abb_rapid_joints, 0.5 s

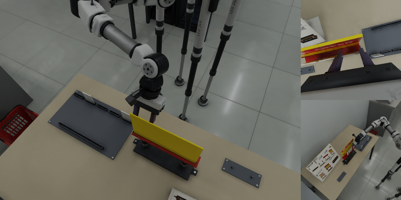R joints 10 104 -94 109 -102 78 -98, 660 364 220, 38 13 -91, 35 -94 1, 52. Torso joints 666. Base. Camera 833 645 869, -33 -43 -84, -76 64 -3
MoveAbsJ [9.7,104.1,-93.9,109.3,-102.0,78.1,-98.0], vmax, fine, tool0;
g_MoveTo 51.5;
Set_torso [666.2];
Set_base [0.0,0.0,0.0];

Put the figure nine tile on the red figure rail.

MoveAbsJ [9.6,103.6,-94.5,109.4,-102.7,77.7,-97.7], vmax, fine, tool0;
g_MoveTo 50.2;
Set_base [0.0,-0.1,0.0];
